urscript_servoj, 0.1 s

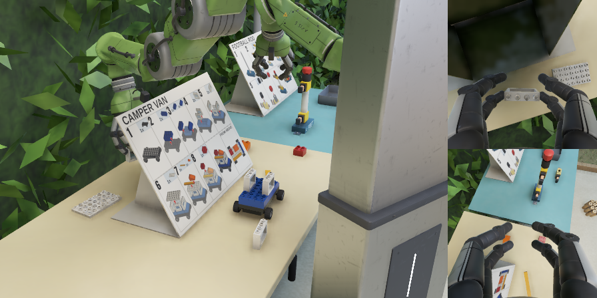R joints -12 -30 60 85 113 115 -78, 500 -233 259, 40 -41 -82, -71 -71 0, 32, tips 18 -24 147, 18 24 147, -18 24 147, -18 -24 146. L joints 0 36 4 48 133 135 50, 538 186 112, -32 -6 -94, -18 98 0, 51, tips 18 34 146, 18 -34 146, -18 -37 147, -18 37 147. Torso joints 836. Base. Camera -573 688 629, 75 -52 -40, -57 -82 0
servoj([-0.2052, -0.5288, 1.0542, 1.4835, 1.9787, 1.9999, -1.3689]) # right
rq_move(191) # right
set_thumb([0.018, -0.024, 0.147]) # right
set_index([0.018, 0.024, 0.147]) # right
set_middle([-0.018, 0.024, 0.147]) # right
set_ring([-0.018, -0.024, 0.146]) # right
servoj([0.0074, 0.6229, 0.0641, 0.8446, 2.3205, 2.3604, 0.8663]) # left
rq_move(151) # left
set_thumb([0.018, 0.034, 0.146]) # left
set_index([0.018, -0.034, 0.146]) # left
set_middle([-0.018, -0.037, 0.147]) # left
set_ring([-0.018, 0.037, 0.147]) # left
set_torso([0.836])
set_base([0.000, 0.000, 0.0000])

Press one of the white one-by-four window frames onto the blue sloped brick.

servoj([-0.2051, -0.5296, 1.0543, 1.4845, 1.9791, 1.9998, -1.3689]) # right
set_middle([-0.018, 0.024, 0.146]) # right
servoj([-0.0181, 0.6038, 0.1350, 0.8437, 2.2107, 2.4454, 0.6596]) # left
rq_move(150) # left
set_middle([-0.018, -0.019, 0.143]) # left
set_ring([-0.018, 0.020, 0.144]) # left
